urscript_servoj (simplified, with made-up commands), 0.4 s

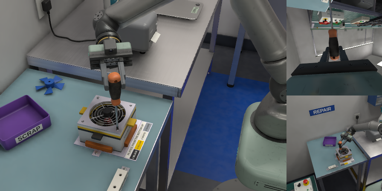R joints 2 31 15 93 63 94 55, 476 272 1044, -46 86 -23, -88 -47 0, 30. Torso joints 398. Base. Camera 191 894 1586, 24 -72 -65, -95 -32 0
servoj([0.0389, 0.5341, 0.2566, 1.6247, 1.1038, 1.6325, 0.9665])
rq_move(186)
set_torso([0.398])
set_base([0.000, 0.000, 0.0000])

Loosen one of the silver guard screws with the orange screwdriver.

servoj([0.0453, 0.4994, 0.2514, 1.6718, 1.1388, 1.5836, 0.9674])
rq_move(255)
